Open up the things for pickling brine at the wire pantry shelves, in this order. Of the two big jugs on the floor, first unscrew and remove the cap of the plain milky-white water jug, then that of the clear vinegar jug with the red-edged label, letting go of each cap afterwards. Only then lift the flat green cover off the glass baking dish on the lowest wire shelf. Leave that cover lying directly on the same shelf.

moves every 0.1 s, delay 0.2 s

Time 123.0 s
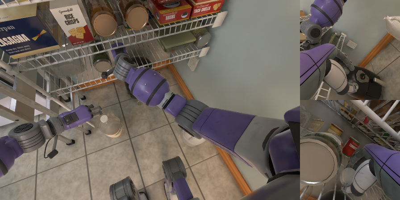C562 R462614370484585550475448581035t515521624i524570625m505571625r490543556e536591281 L440631298510586550414533460031t515476624i523431625m506430626r490460566e389554213

Rt502532490i498484496m500484494
Rt501516497i499492499m500492498
Rt500499500i500501500m500499500
Rm500501500
Rt500498500i500501500m500501500
Rt500497500i500501499m500501499
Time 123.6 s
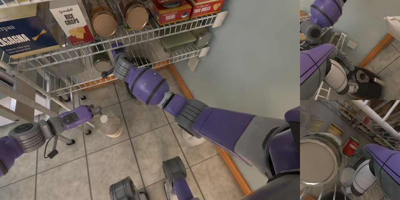C562 R462614370484585550475448581038t515520624i524573626m505573626r490543556e536591281 L440631298510586550414533460031t515476624i523431625m506430626r490460566e389554213

Rt500496500i500502499m500502499
Rt500491500i499507499m500506499r500498504
Rt500490500i499507500m501507500r500497506
Rt500490501i500504501m501504501r500497507
Rt500489501i500500501m501500501r500499506
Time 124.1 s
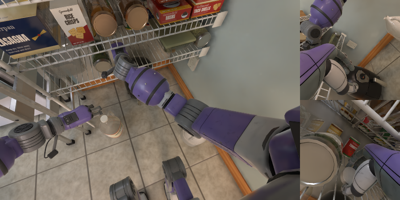C562 R462614370484585550475447581044t515520624i524578625m505579625r490542558e536591281 L440631298510586550414533460031t515476624i523431625m506430626r490460566e389554213

R502503497t500489501m500498500
R503502495t500488501r500501502e505501500
R504501490t500488501e511502501
R506499485r500500501e514504497
R510499476t499490500e521506494
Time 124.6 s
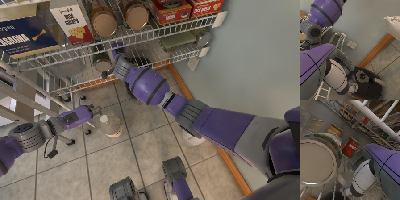C562 R463614369484585550475447581049t516516624i523580626m506580625r490540565e539591281 L440631298510586550414533460031t515476624i523431625m506430626r490460566e389554213

R513499465e527509490
R516499459t499495500e527512483
R516498458t500499500e524512478
R516493458t500506500e520511474
R516490459t500508500e516510471
